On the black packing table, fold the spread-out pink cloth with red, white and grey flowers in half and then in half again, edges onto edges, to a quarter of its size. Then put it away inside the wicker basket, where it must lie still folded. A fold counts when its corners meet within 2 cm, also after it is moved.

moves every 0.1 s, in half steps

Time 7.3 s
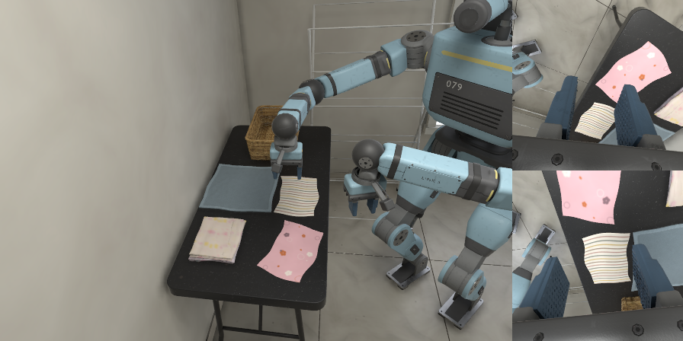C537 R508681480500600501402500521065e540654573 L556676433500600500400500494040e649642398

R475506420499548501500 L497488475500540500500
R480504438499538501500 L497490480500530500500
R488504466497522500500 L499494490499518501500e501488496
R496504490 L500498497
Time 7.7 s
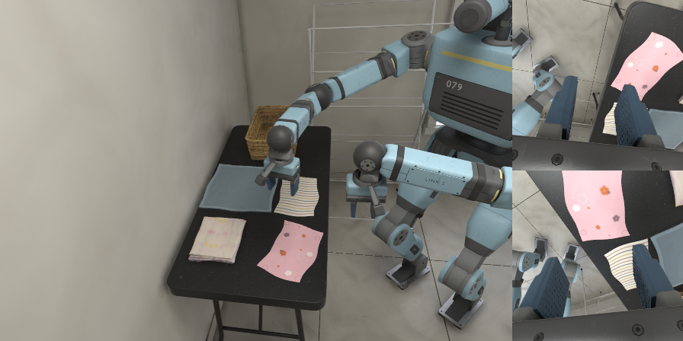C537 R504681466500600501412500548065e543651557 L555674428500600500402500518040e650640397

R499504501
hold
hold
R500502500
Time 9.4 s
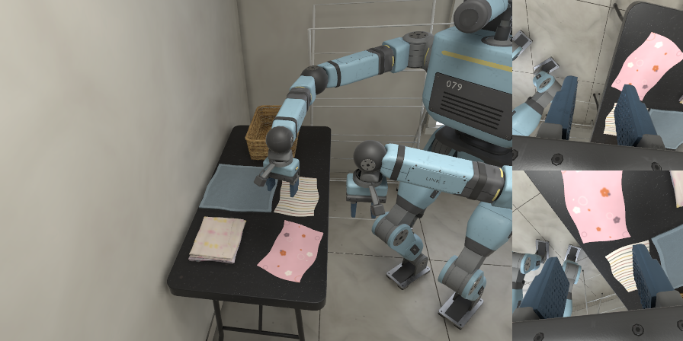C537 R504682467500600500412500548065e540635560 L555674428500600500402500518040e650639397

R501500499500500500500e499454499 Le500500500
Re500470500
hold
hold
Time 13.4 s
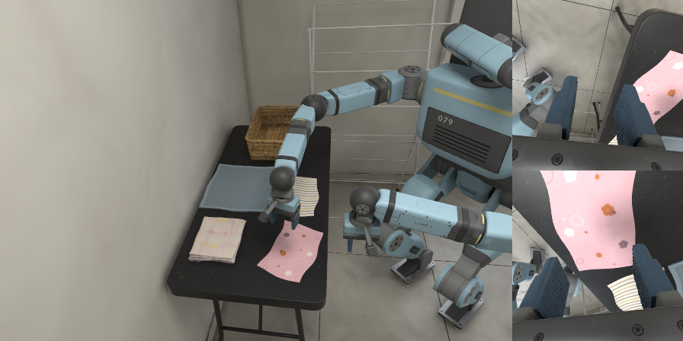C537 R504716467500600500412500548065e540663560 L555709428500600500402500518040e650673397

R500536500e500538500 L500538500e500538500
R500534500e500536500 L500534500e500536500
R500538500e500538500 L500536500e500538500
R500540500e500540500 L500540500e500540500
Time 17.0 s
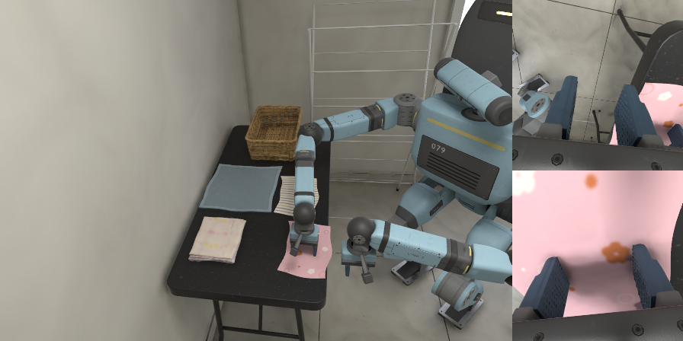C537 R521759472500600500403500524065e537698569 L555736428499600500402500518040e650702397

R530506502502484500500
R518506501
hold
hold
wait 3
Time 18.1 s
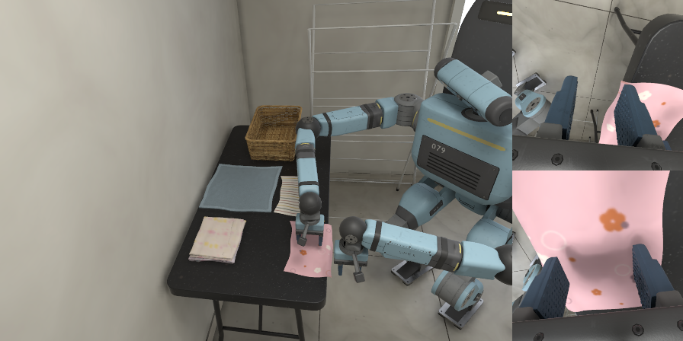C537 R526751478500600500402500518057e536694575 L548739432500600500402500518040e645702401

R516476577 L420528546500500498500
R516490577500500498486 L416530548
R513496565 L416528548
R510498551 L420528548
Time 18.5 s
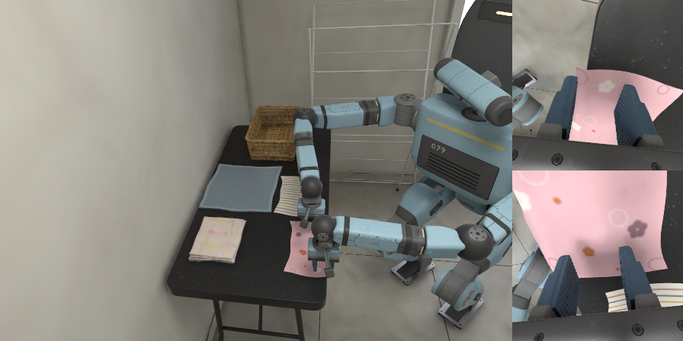C537 R529748492500600500402500518042e535692592 L532745441501600500402501518040e630703422

R507500537 L431524541
R506500525 L448518530
R503500512 L471510516
R502500504500500500497
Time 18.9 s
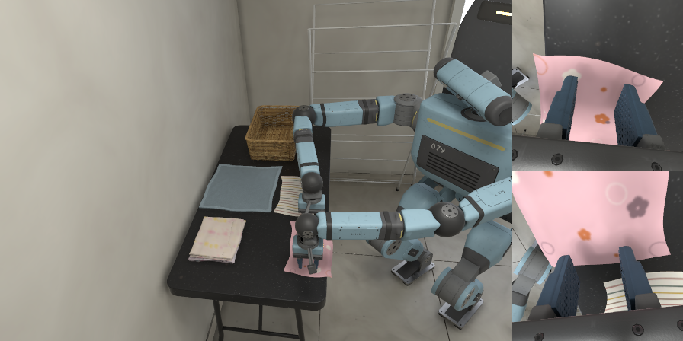C537 R530748498500600500402500518042e535692597 L521748448501600500402501518040e621701443

R500500500500500500497
hold
L500500502
hold
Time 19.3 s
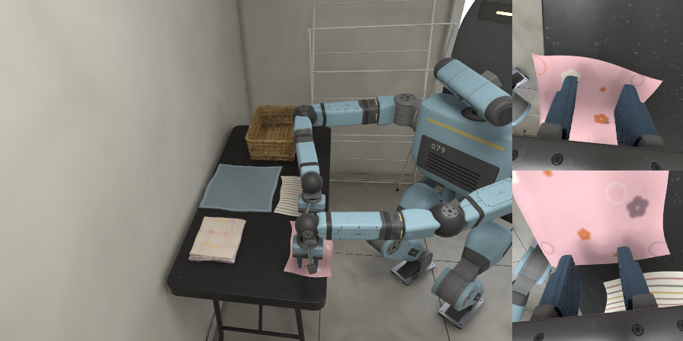C537 R530748498500600500402500518039e535692598 L521749448500600500402500518040e621701443

R500500500
hold
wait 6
R501520508 L501522514
R503540514e501510512 L504540526
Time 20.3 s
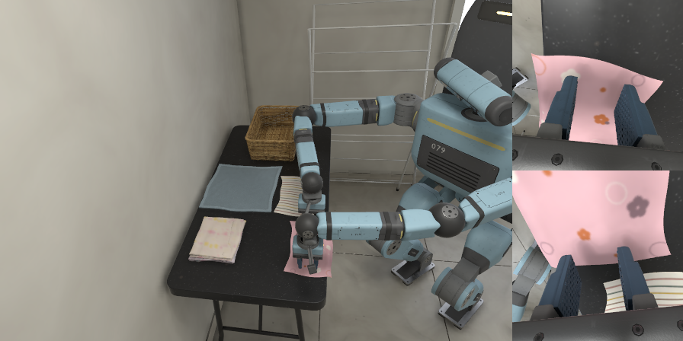C537 R531750499500600500402500518039e535693598 L521750449500600500402500518040e621702443

R501544512 L504544524
R502536506 L503536514
R502528502 L502530506
R500522502 L500522502
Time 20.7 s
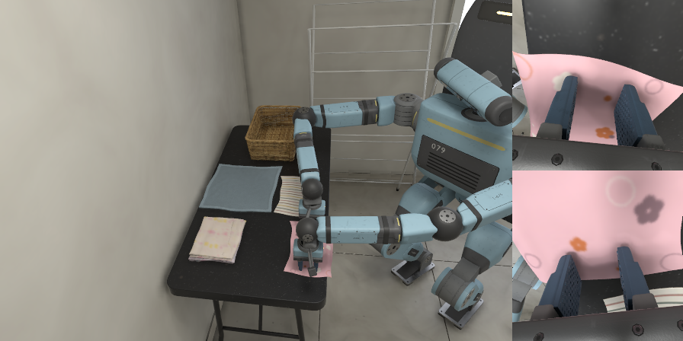C537 R531758500500600500402500518039e535696599 L522758453500600500402500518040e621707444

R500512500
L502508500
R500504500
hold
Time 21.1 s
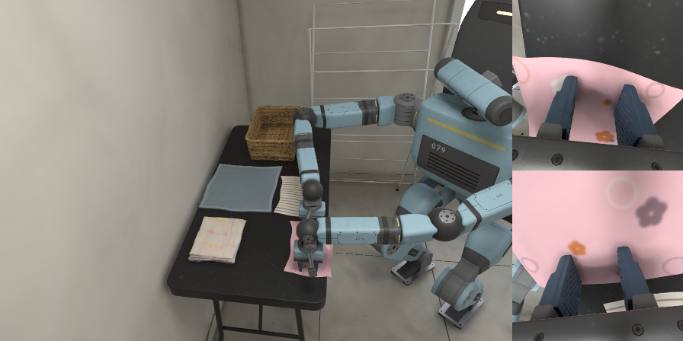C537 R531759501500600500402500518039e535697599 L522759453500600500402500518040e621707444

R500504500500500500490 L500508500500500498490
L500508498
R498504498502500500490 L500508498500500500490
R498504498502500500490
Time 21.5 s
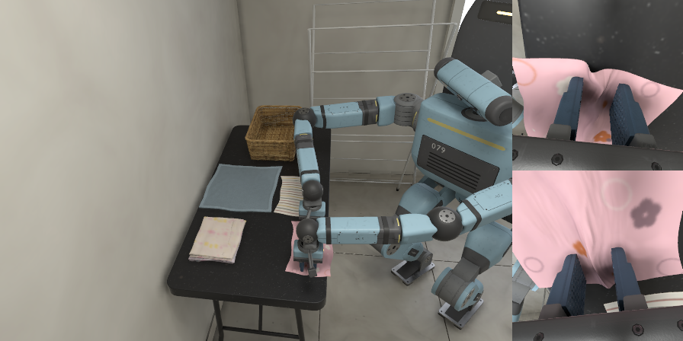C537 R531759500500600500402500518029e535696599 L522759453500600500402500518030e621707444

R500504500500500500490 L500508498500500498490
R500504502500500500490 L500508498500500498490
R498504500500500500490 L500508498500500500490
R498504500500500500492 L500508498500500500490
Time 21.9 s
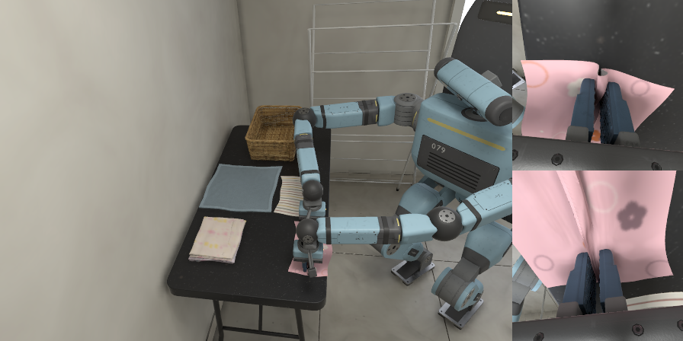C537 R531759500500600500402500518008e535696599 L522759453500600500402500518011e621707445

L500508500500500498495
R498504500500500500495 L500508500500500498495
L500508498
hold
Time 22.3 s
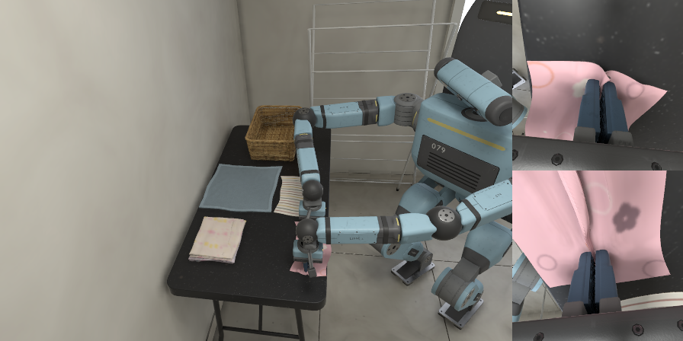C537 R531759500500600500402500518002e535697599 L522759453500600500402500518003e621707445

R500500500 L500504500500500500500
R500486500 L500490500
R500468500 L502472498e501482484
R508450501 L508450499e508474469
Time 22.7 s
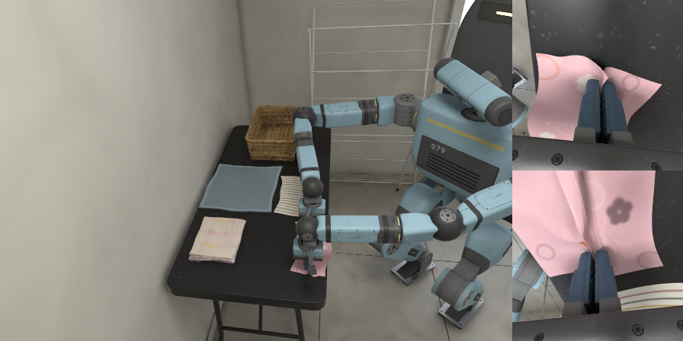C537 R531755501500600500402500518002e535695600 L522755452501600500402501518003e621705443

R516440497 L516436497e514474455
R531432494 L531432494
R541436493 L539436491
R529460494 L529460494
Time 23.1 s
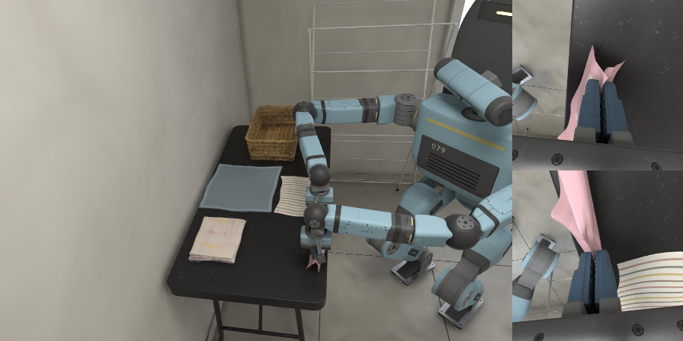C537 R538741499499600500402499518002e535689600 L529741451500600500402500518003e625700430

hold
hold
hold
hold
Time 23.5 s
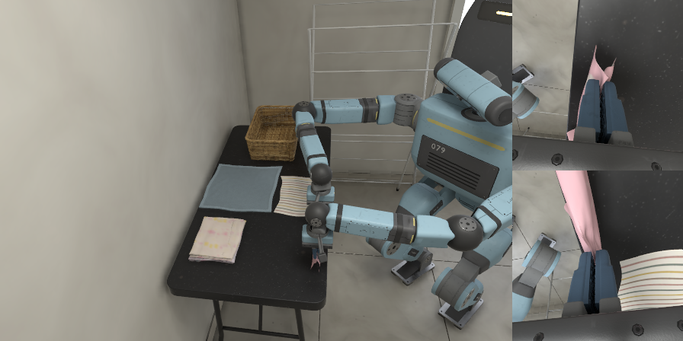C537 R538740499500600500402500518002e535689599 L529741451500600500402500518003e626700429

hold
hold
R500500500
hold
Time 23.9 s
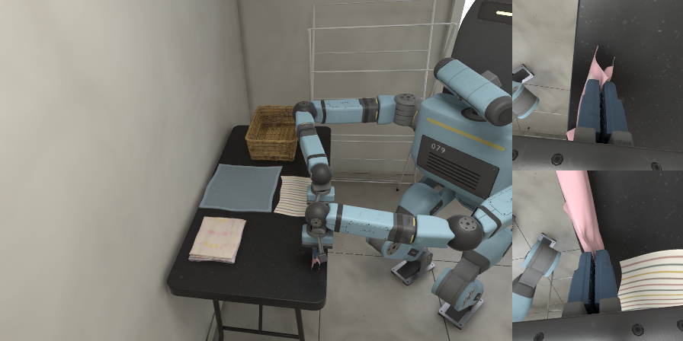C537 R538740499500600500402500518002e535689599 L529741451500600500402500518003e626700429

hold
hold
hold
hold
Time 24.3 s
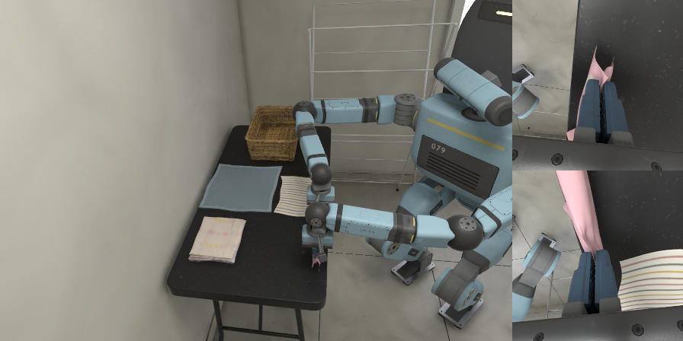C537 R538740499500600500402500518002e535689599 L529741451500600500402500518003e626700429

R537498493 L537496493
R571496487 L573496486
R586504483e498496472 L590506481e561520407
R579522486e498504472 L583524486
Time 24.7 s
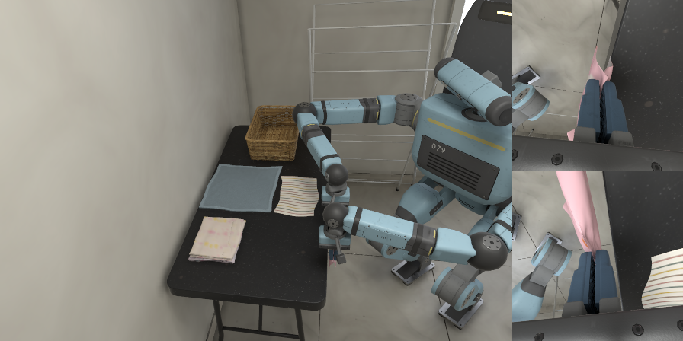C537 R551740497499600500402499518002e535688596 L542741449500600500402500518003e635703414

R557552490e498520476 L559552491
R524570496 L527570494
R480556504 L482556503
R443528510 L445530510
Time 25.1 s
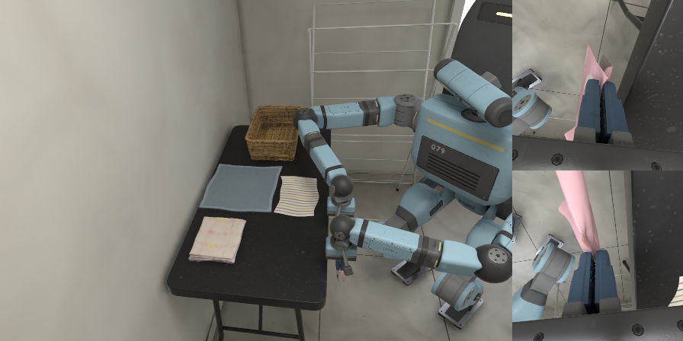C537 R554753496500600500402500518002e535693593 L546753448500600500402500518003e640710410

R429512515 L429512517
R425506514 L425504514
R425502514 L425500514500500504500
R427500514 L425500514501500508500
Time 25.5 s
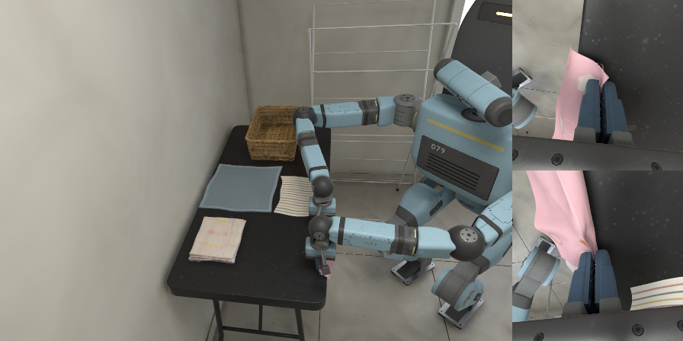C537 R538754499500600500402500518002e535694598 L529755451499600500402499518003e629708426

R433500513 L431500513501500508500
R441502509500498500523 L441500511501500510522
R459500507 L457498509501500512500
R476500504500500500538 L474496504501500512538
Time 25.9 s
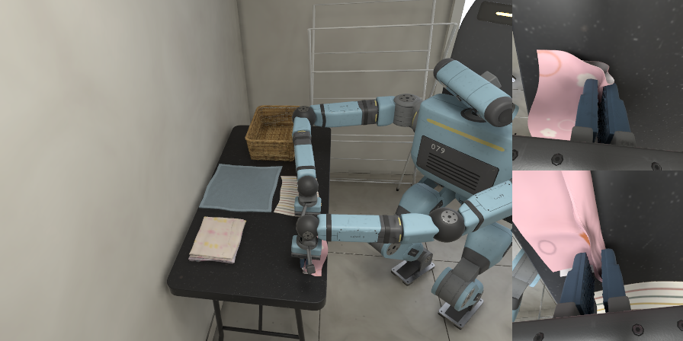C537 R527755501500600500402500518012e535695600 L519755453493600502402493518006e622705442

R482500503 L480494502501500512500
R480500504 L480496502501500512500
L486498503501500508500
hold
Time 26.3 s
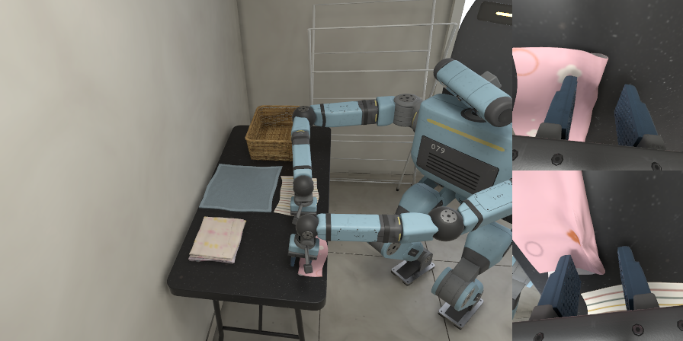C537 R524754502500600500402500518040e535695601 L515754454486599503403485518041e621705443

R500500500
hold
R496496500 L498496502500500502500
R482482503500494500500 L482480503501500512500
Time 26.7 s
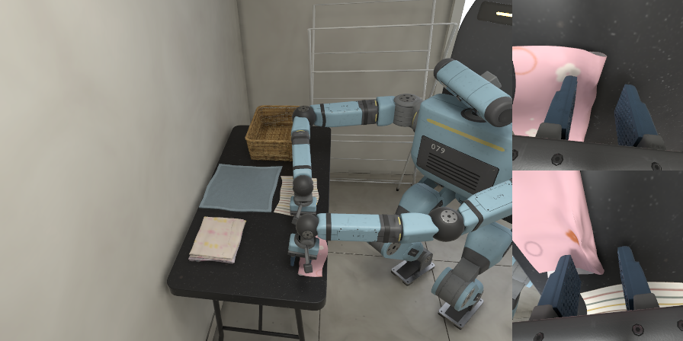C537 R523754502500600500402500518040e535695601 L515754454485599503403485518041e621705443

R469466506500486500500e500478502 L470460502502500520500e499482492
R482456499500470500500 L489444485501500510500e506470476
R503458488500452502497 L519436461500500496500
R516470479500446502500 L539438439499500490500
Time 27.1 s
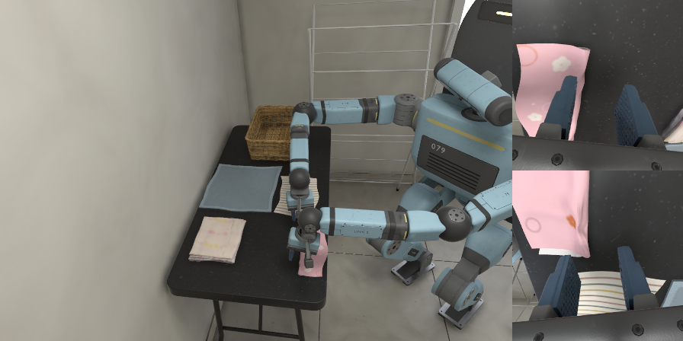C537 R520745501499600500401499489038e535690600 L514740449479598504404479517041e622700437

R522486476500448500500 L548448429499500488500
R524496472500448498500 L552454424497500486500
R526498470500448500497 L554458424497500486500
R531496466500444500500 L552458426499500486500e528474446
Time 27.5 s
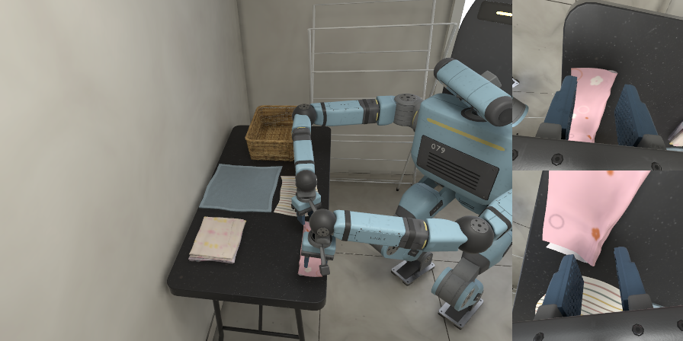C537 R526744495500600500413500450034e535690595 L526730432489599502402489518041e629696423

R535496459500438500500 L548460429499500486500
R542496453500438500500 L541466441497500490500
R546498447500438500497 L532472454499500492500
R550496444500438500500 L527478462499500492500
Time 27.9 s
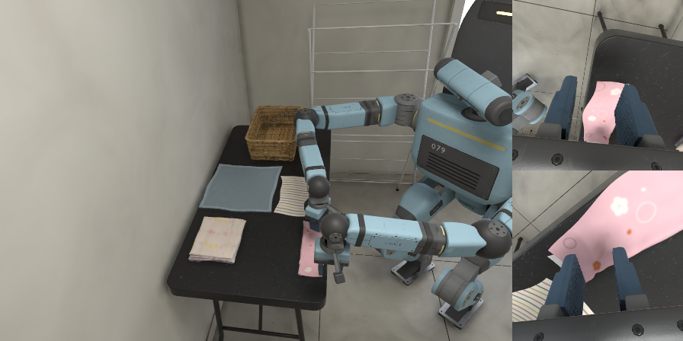C537 R534743485500600500442500419031e535690585 L533723421496600501402496518041e634691414

R548496444500440500500 L523482468498500494500
R544498451500446500500 L518486473498500494500
R535498461500456500500 L514488479
R520498477500476500500e504492474 L507492488500500498500e504500494
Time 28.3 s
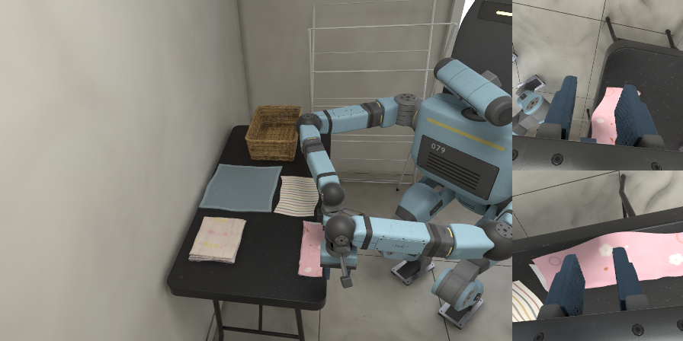C537 R544742474500600500481500402031e536690574 L538720414500600500402500518041e636689411

R507500492
Le502494498
hold
hold
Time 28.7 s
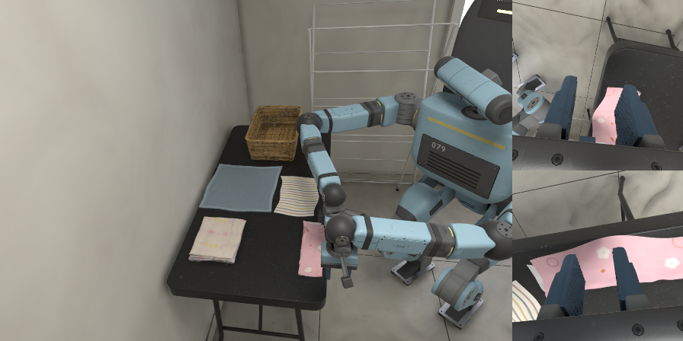C537 R545742473500600500482500402031e536688573 L538720414500600500402500518041e637689411

R500500500 L500502500
hold
R484510503500500500523
R455526509500498500500
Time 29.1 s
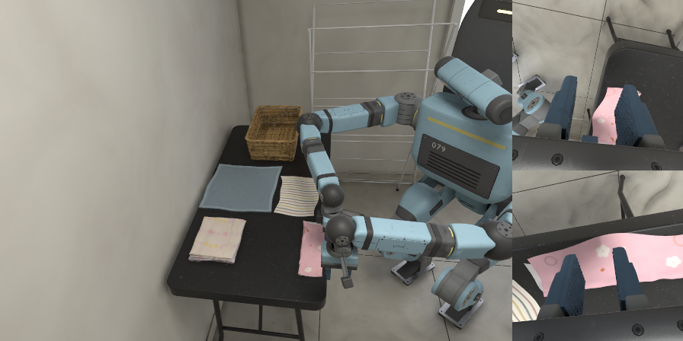C537 R542744474500600500482500402033e536689573 L538720414500600500402500518041e637689411

R435542511500498500540
R427548512500498500539
R435548511500496500525
R457546509
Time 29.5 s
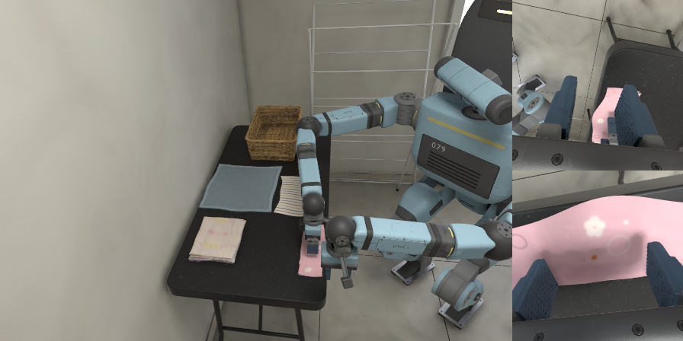C537 R529753476500600500484500401090e536694575 L538720414500600500402500518041e637689411

R480538504
R494530502
R498520500
hold
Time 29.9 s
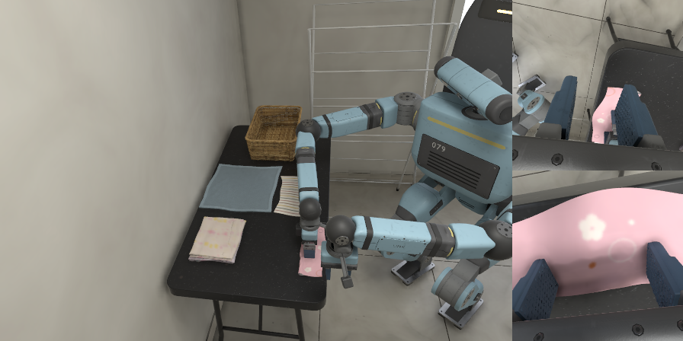C537 R526759476500600500485500401090e536697575 L538720414500600500402500518041e637689411

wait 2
R502506500500500500487
R502506500500500500490
R502506500500500500490
R500506500500500500490
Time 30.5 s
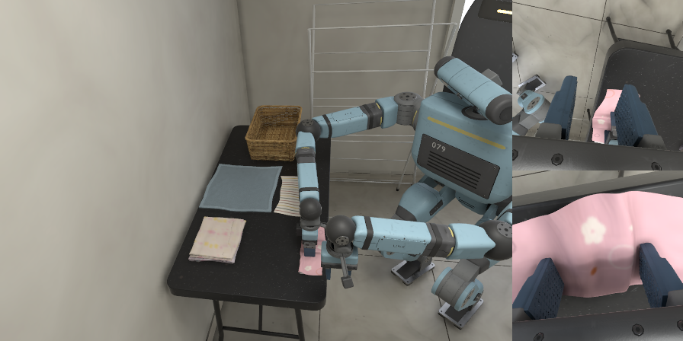C537 R526759476500600500485500401079e536697575 L538720414500600500402500518041e637689411

R500506500500500500490
R502506500500500500490
R500506500
R498506502500500498490
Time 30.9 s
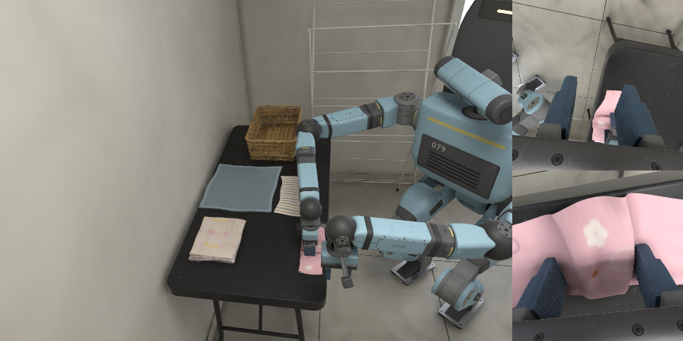C537 R526759476500600500485500401070e536697575 L538720414500600500402500518041e637689411

R500506500500500498490
R502506500500500500490
R500506500
hold
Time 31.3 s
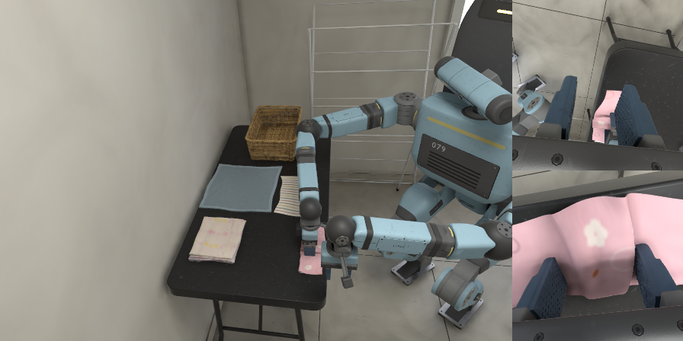C537 R526759476500600500485500401070e536697575 L538720414500600500402500518041e637689411

hold
R502506502500500500490
R500506502500500500490
R500506500500500500490
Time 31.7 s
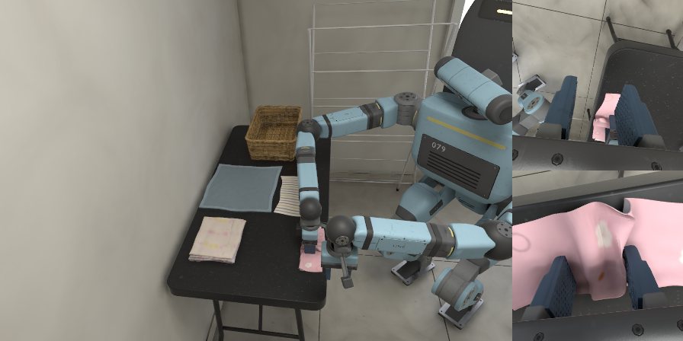C537 R526759476500600500485500401050e536697575 L538720414500600500402500518041e637689411

R500506500500500500490
R502502500500500500490
R502486500500500500490
R502464500500502500490
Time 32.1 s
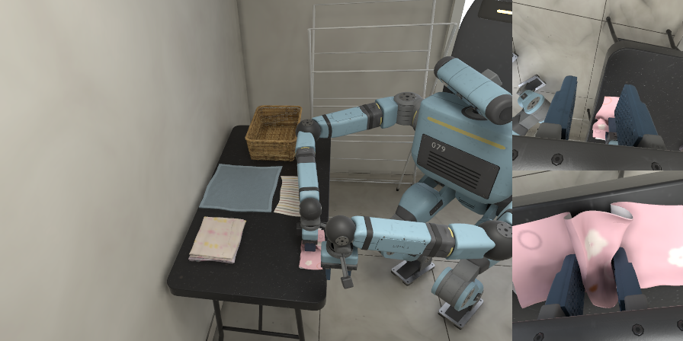C537 R526759476500600500485500401030e536697575 L538720414500600500402500518041e637689411

R502438500500506500490
R502426500500512500490
R506434498500522500490
R508446499500530500491
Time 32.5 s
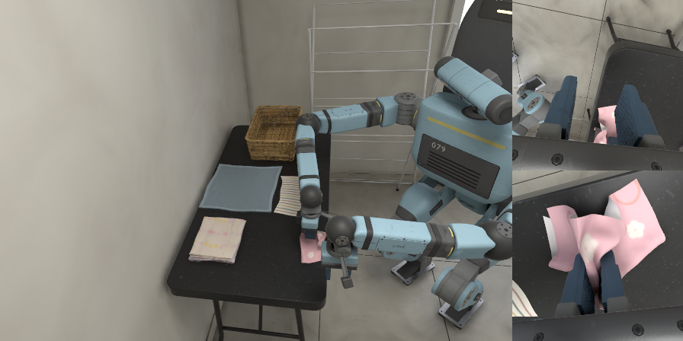C537 R527744476500600500475500403011e536690576 L538720414500600500402500518041e637689411

R508456499500534500495
R506460498500532498500
R504476498500520498500
hold
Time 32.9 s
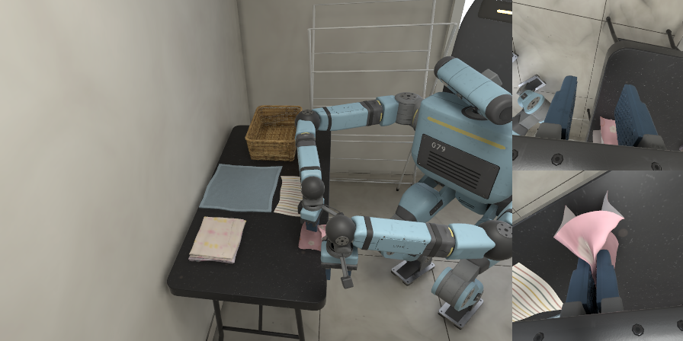C537 R528736476500600500455500411004e536687576 L538720414500600500402500518041e637689411

hold
hold
hold
hold
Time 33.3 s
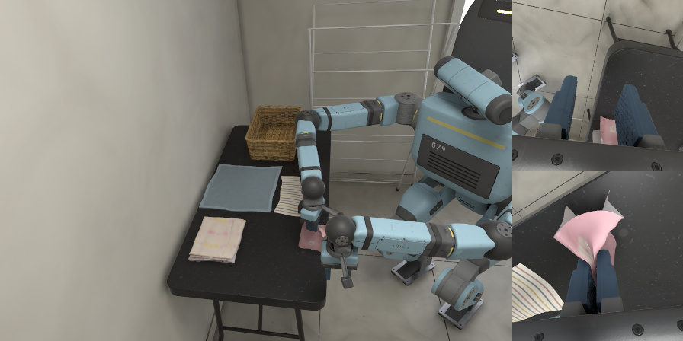C537 R528736476500600500454500411004e536687576 L538720414500600500402500518041e637689411

hold
hold
hold
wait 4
R516498503500516500500
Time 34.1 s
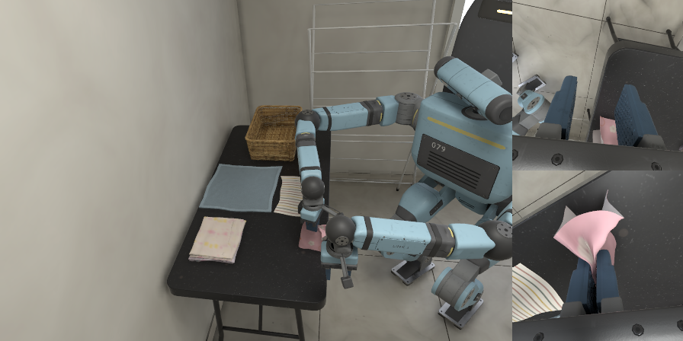C537 R528736476500600500454500411004e536687576 L538720414500600500402500518041e637689411

R531496508500532500500e499486510
R537496511500536500500e499486512
R537496511502536500500e499494512
R537498509500536500500e499496510
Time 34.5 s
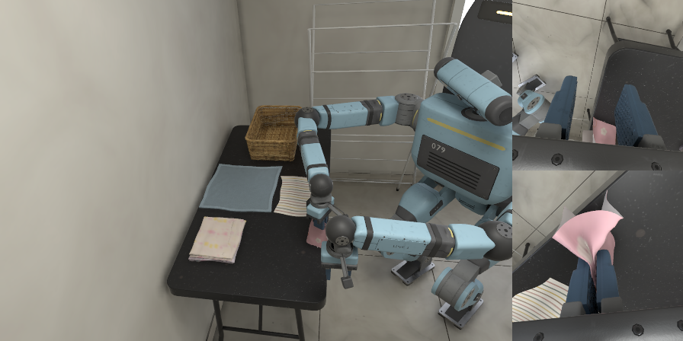C537 R536735478500600500433500426004e536685578 L538720414500600500402500518041e637689411

R535498509500536500500e497498508 L500500500
R535496511500536500500
R537496511500536500500
R537500509500534500500
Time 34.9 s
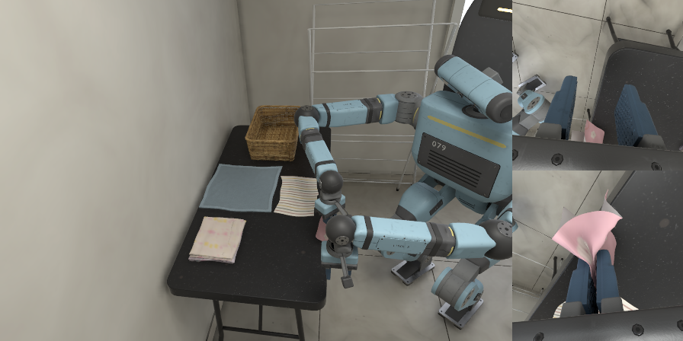C537 R544734480500600500415500447004e535684580 L538720414500600500402500518041e637688411

R535500509500534500500
R535502509500536500500
R533504509500536498500
R529512508500536498500
